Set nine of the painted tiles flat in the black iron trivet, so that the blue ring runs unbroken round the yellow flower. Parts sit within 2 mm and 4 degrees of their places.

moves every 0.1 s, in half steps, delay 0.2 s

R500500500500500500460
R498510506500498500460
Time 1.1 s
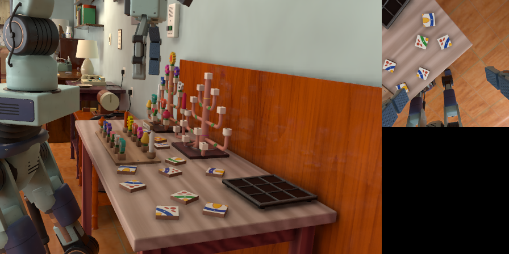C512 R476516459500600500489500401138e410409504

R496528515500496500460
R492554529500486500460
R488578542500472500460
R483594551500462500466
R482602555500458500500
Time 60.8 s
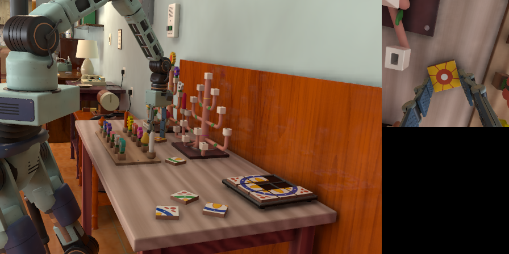C512 R471586626500600499434499425051e430451582

R520424416499504502500
R528438402498506501500
R537458392497512503500
R543474387494516505500
R550486385494518505500
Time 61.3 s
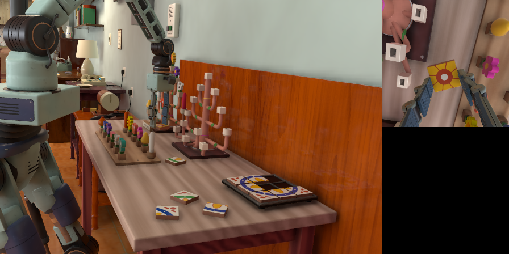C512 R475568607500600500433500426051e429434568

R551492388494518505500
R556498387494520505500
R561500391497520503500
R563502396497518503500
R565504396497518503500
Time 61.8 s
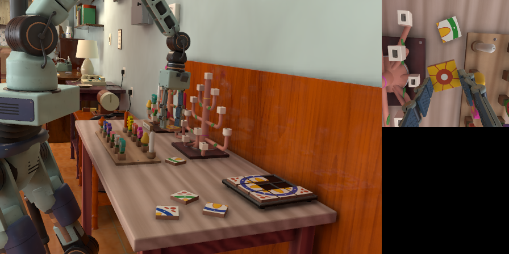C512 R488564576496600496421494439051e436430555

R569508399496518505500
R574508403497518503500
R578510404498514501500
R578512404498510501500
R581516407
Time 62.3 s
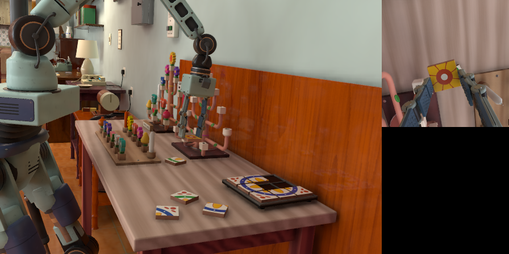C512 R508566546490599495412489455051e452437543

R584518412
R588518413
R589518415
R592520418
R592522420
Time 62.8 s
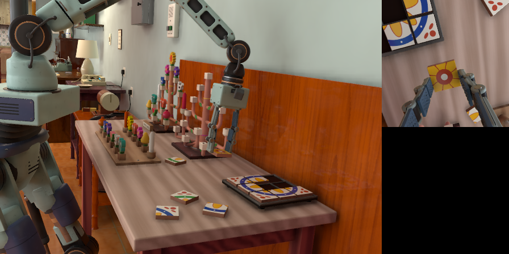C512 R528569523489599495410487457051e465448533

R591524422
R585524431
R565522448499502496500
R541518466
R521510485
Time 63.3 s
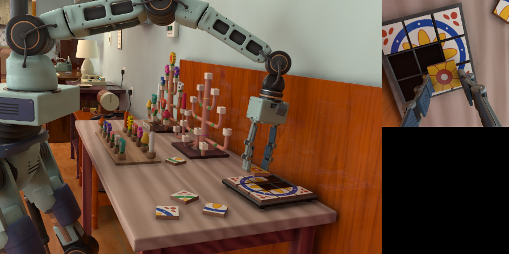C512 R552575502488599495411487457051e479475518

hold
hold
hold
R501506502501500502500
R503514503
